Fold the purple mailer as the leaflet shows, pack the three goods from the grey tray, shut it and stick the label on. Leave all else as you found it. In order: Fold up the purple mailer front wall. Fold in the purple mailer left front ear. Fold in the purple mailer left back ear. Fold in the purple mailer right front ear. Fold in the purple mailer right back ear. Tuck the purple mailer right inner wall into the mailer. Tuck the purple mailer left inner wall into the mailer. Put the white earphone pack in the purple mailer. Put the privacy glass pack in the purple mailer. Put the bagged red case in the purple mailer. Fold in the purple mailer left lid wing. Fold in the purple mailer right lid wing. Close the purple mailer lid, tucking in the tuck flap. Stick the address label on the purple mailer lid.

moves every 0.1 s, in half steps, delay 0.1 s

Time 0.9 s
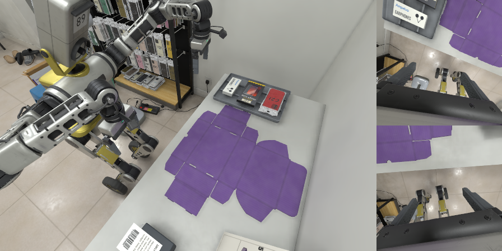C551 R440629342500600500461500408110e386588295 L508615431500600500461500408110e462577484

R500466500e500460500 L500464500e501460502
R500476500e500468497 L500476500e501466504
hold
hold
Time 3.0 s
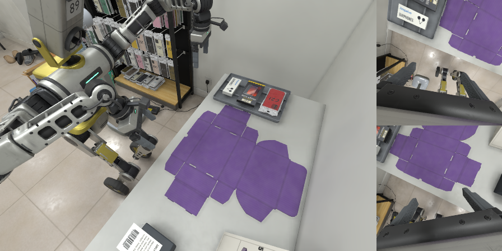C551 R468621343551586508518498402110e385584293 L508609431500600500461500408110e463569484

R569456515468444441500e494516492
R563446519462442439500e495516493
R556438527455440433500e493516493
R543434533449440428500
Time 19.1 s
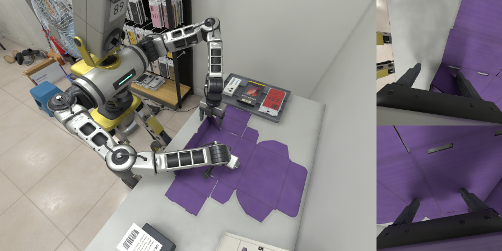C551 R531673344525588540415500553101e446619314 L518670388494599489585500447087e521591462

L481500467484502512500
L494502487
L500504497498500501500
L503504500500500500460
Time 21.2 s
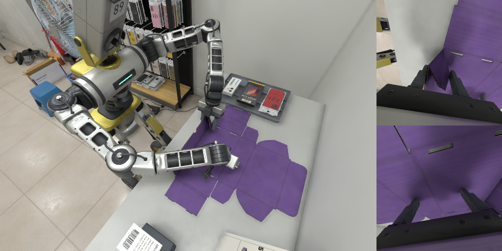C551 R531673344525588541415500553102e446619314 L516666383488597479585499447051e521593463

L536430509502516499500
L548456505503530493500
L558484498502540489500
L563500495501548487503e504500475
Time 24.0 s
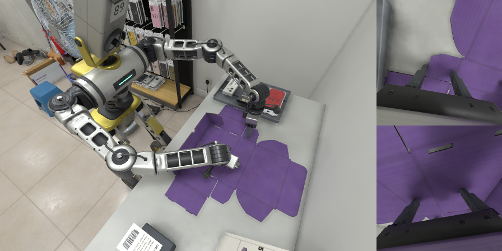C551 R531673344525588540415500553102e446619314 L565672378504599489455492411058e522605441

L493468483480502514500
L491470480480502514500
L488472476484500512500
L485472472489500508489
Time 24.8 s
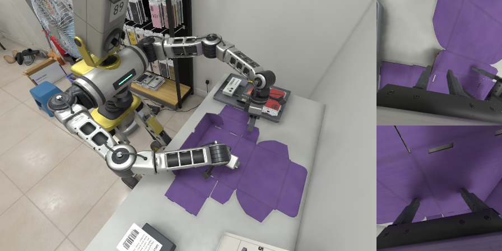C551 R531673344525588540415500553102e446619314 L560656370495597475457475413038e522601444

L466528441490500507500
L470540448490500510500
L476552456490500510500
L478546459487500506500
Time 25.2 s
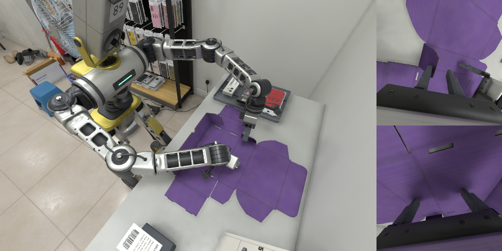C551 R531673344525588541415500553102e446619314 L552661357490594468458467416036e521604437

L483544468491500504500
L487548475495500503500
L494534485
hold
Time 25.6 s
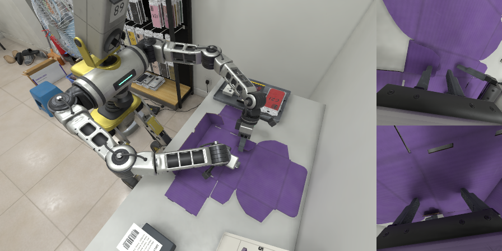C551 R531673344525588540415500553102e446619314 L549669352488592464459462417036e521609435

hold
hold
hold
hold
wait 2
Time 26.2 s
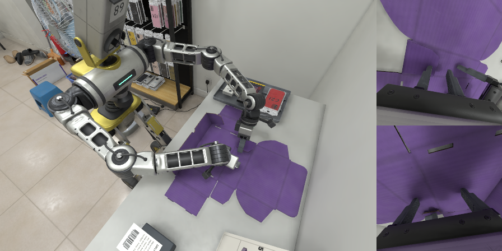C551 R531673344525588540415500553102e446619314 L549669352488592464459462417036e521609434

hold
L506508498
hold
hold
R496510498 L506486505
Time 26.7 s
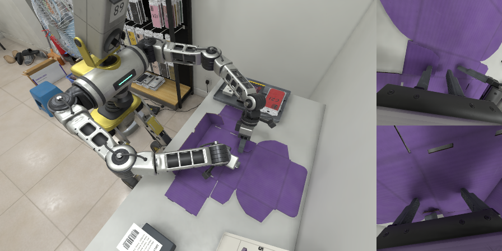C551 R531673344525588540415500553102e446619314 L549669352488592464459462417036e520610434

R492488496498498501497 L508464511
R484456492 L508440519
R476428490498500501497 L502430523502500499515e505456524
R453428489489500505500 L487442526511504495500
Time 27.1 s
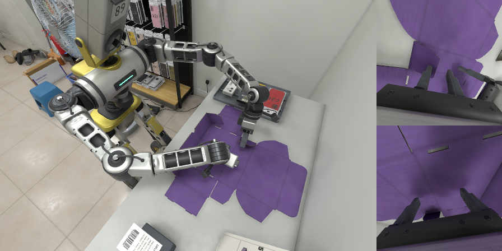C551 R529666342525588540415500553095e445617312 L551660355488592464459462417037e521606437

R427442490483500510496 L468466525519506489519
R410452490479500515500 L455496522525506487500
R403456490477500516497 L447516518528508485518
R399464493477500516500 L443530516530510484500
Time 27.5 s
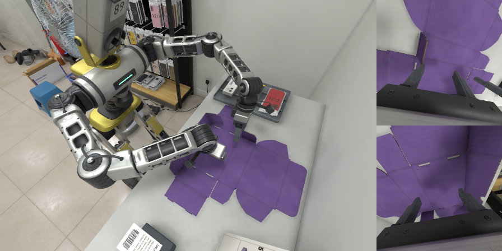C551 R513654340518594528415500553088e436607303 L543655360495597478453478414083e521597440

R396476495479500515500e453456472 L444538515528508485505
R394488502482500513500 L459556512522506489500
R393498507484500512500 L477570506513504494500
R394504509485500510500 L491570501
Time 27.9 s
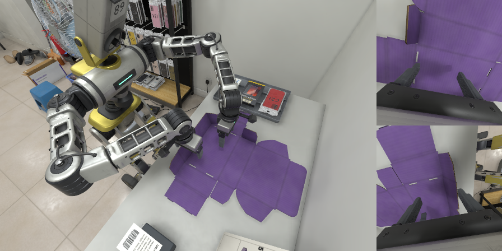C551 R491649340509599513415501553089e426598296 L533664363504600496447499415092e520595436

R394508509485500510500 L497558500
R394514509487500509500 L500542500
R404526509490500510500 L500530500
R436560506493500507500 L500526500e499506496
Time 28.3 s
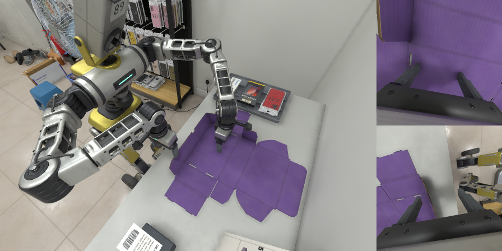C551 R468651343503600503415501553089e415596292 L533674363505600497447500415092e520601434

R472590502496500505500
R493588500
R503568498e507524500
R526538484e510510503
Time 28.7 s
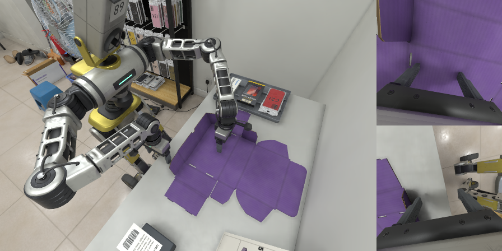C551 R461668343500600500415500553089e413603290 L533674363505600497447500415092e520600433

R547514469
R558502464
R562500466
R563502478 L500526500
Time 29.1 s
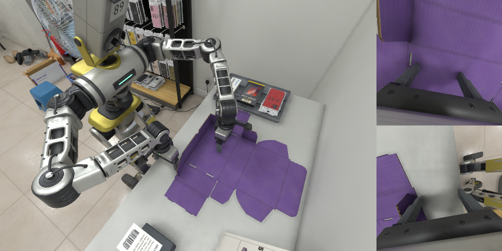C551 R472671337500600500415500553088e417604292 L533674363505600497447500415092e520600433

R565502491
R564500511
R560500526503500498500
R550500540511500492500
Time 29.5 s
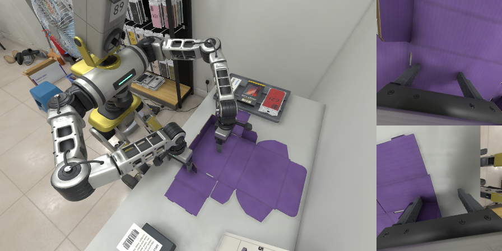C551 R484671337500600500415500553088e425605295 L533674363505600497447500415092e520600433

R543500550522500487500
R539500556527500483500
R536500551526500484500
R522500531516500491500
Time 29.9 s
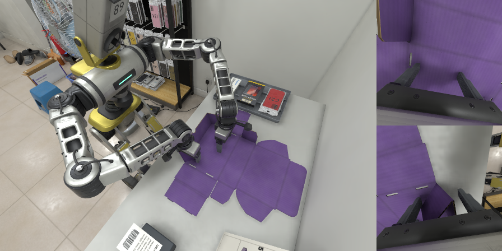C551 R493670348510598516415500553089e429608298 L533674363505600497447500415092e520600433

hold
R503502500502500499500
R502502499502500499460
R502502499500500500460
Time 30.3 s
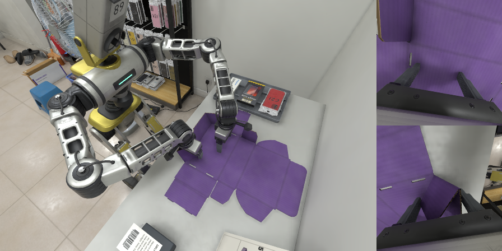C551 R495670351513597521415500553089e429610298 L533674363505600497447500415092e520600433

R502502499500500500460
R504504495498500501460
R502504496501500502490
R503504498501500502491
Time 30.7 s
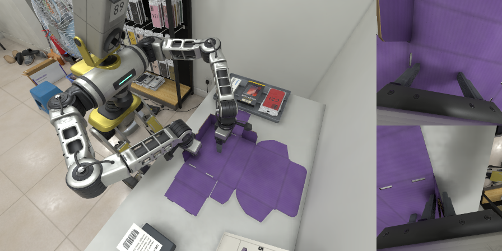C551 R495670351513597520415500553016e429610298 L533674363505600497447500415092e520600433

hold
R502502499
hold
hold
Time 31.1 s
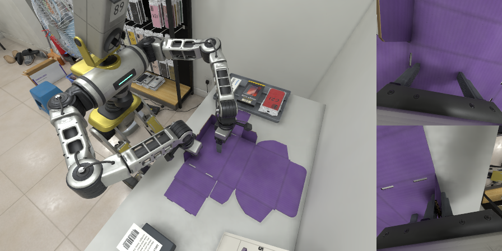C551 R495670350514597520415501553010e429610298 L533674363504600497447500415092e520600433

hold
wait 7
R498490497501498502530
R499472491501498502540
R499436481e490462493 Le502514499
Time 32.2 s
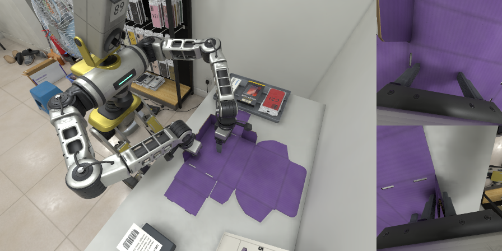C551 R495669350514597520415501553034e429610298 L533674363504600497447500415092e520600433

R499420471500496503500
R508430463497484500500
R518456456493470497500
R526482450490460497500
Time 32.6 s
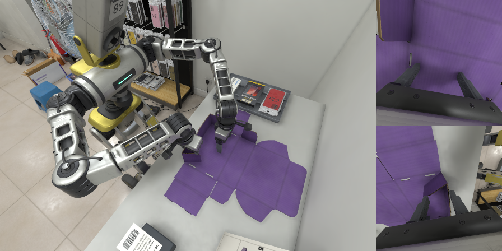C551 R495654344513597520411502546050e427603296 L533674363505600497447500415092e520600433

R532500448488450496500
R537508445487444495503
R537510442487440495500
R538510439487438495500
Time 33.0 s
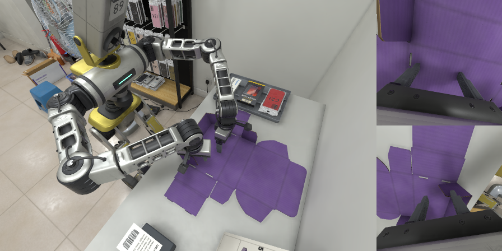C551 R502653332509598515401508509053e429602298 L533674363505600497447500415092e520600433

R538510439485438493500
R538510439485438493500
R538510439485440493500
R536508443487444495500
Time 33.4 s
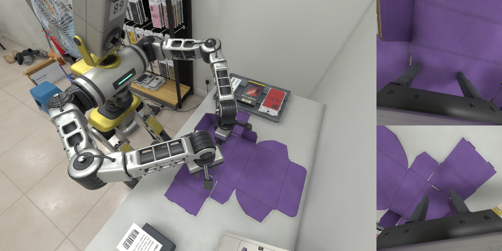C551 R509654319508599509408511463053e434603301 L533674363505600497447500415092e520600433

R535508449487448495503
R529512455489454495500
R527520462489460495500
R522540469492466496500
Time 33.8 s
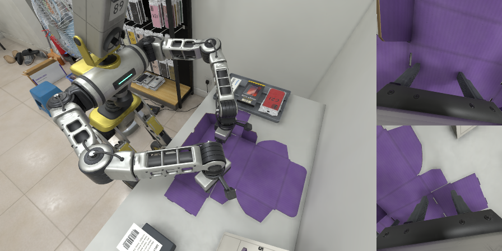C551 R516657308510599503430509429056e439604305 L533674363505600497447500415092e520600433

R520558476493474497500
R514570488496486498500
R511570502499494498500
R509552509
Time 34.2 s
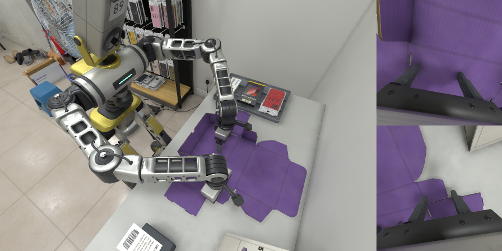C551 R519668305511599501440508421056e441609307 L533674363505600497447500415092e520600433

R511530512
R512514514
R511508512
R508506511
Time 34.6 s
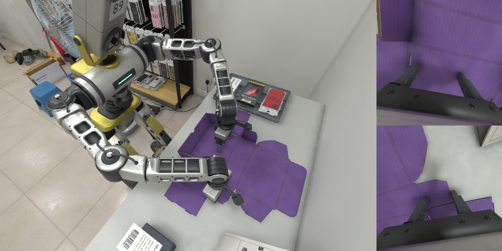C551 R520674307511599500440507420057e443612309 L533674363505600497447500415092e520600433

hold
R508498511
R508490511508500497500
R509478513514500492500
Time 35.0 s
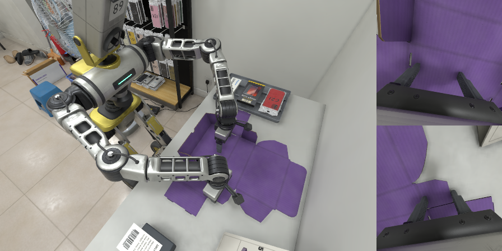C551 R520673307510599500440506420058e443612310 L533674363505600497447500415092e520600433

R510470515519500489500
R512466516521500488500
R514468520519498489500
R516470523515498490500
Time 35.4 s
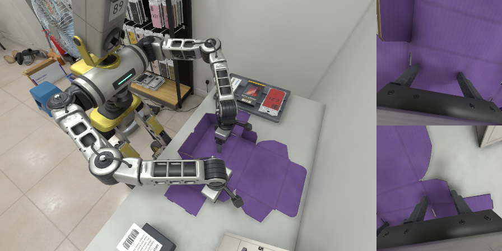C551 R521667308517598510440519422058e441611307 L533674363505600497447500415092e520600433

R517472527513500491489
R525474539
R532478553508500497484
R539490566
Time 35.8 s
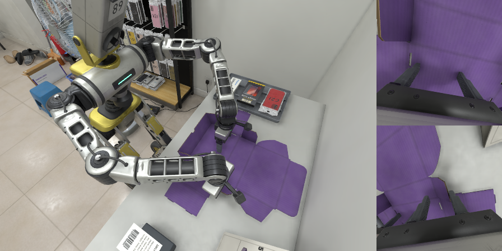C551 R523658311521597515441525423039e440609306 L533674363505600497447500415092e520600434

R539510566509498499500
R537528559512498496500
R532540553514500495500
R527552542513502494500
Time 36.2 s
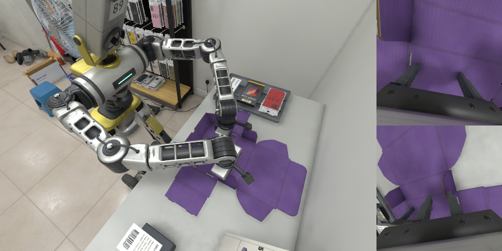C551 R531656325524595520443530424036e446607313 L533674363505600497447500415092e520600433

R528546539513500491500
R522544531508500494500
R516548523
R511534512502500499500
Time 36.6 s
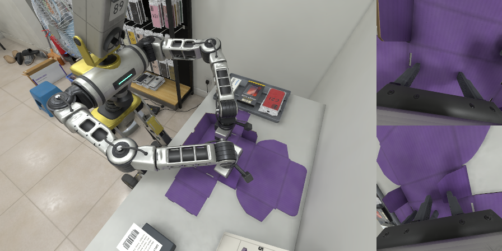C551 R536666332527593526444537426037e449614316 L533674363505600497447500415092e520600434

hold
hold
hold
hold
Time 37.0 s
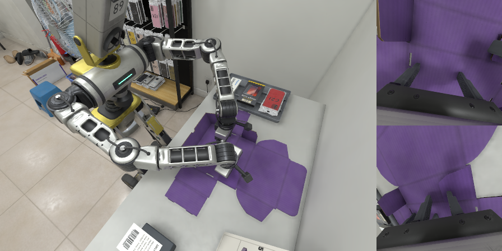C551 R536669333528592527444538426037e450616318 L533674363505600497447500415092e520600434

hold
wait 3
R503506498
hold
R503506498
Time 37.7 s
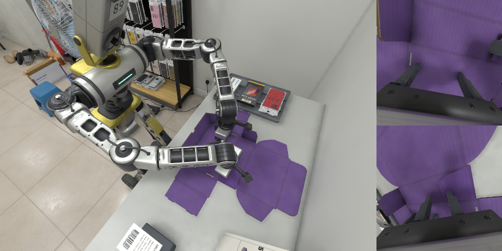C551 R537669333528592527444538426037e450616318 L533674363505600497447500415092e520600434

hold
hold
R499482488498500501500
R494460477497498502500
R487454468495498503500
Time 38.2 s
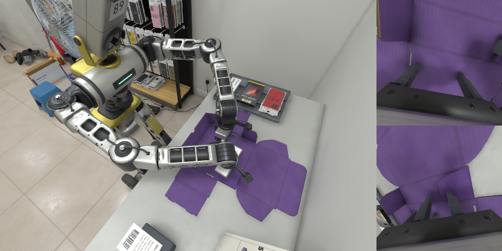C551 R536665331527593526444537426037e449613317 L533674363505600497447500415092e520600433

R483464465492498506495
R490484468487498506500
R499504471485496506495
R504516468479496508500
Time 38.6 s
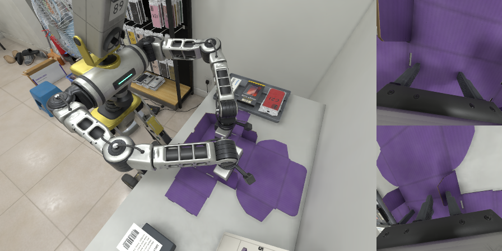C551 R533660324523596518444528422027e449609316 L533674363505600497447500415092e520600434

R507518461474494508494
R507518461473494510500
R504518460474494508497
R505516465477494506500
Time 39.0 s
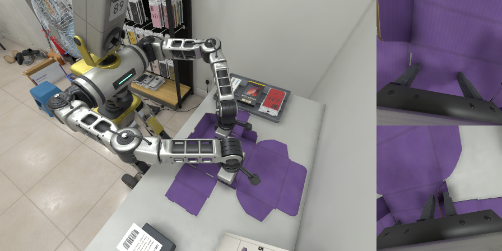C551 R534663317517599502446511417018e452608321 L533674363505600497447500415092e520600433

R505514472482496505500 L500528500
R504508485 L500530500
R504506495497500502500 L500534500
R503504498
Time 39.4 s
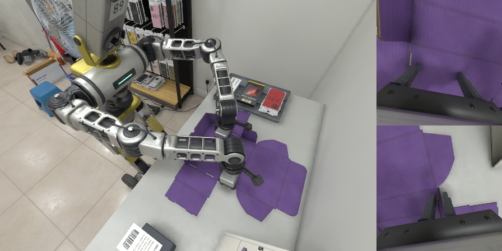C551 R534665312514599492448501415018e455608326 L533674363505600497447500415092e520600433

hold
hold
R502504499500500500495
hold
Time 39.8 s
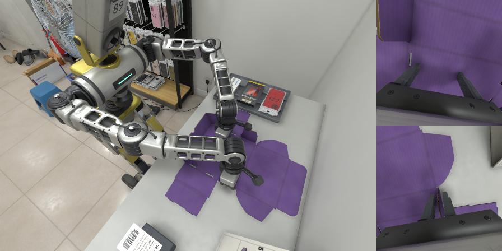C551 R534665312513599492448500415016e456608327 L533674363505600497447500415092e520600433

R503504498500500500496
hold
R504504499501500502497
hold
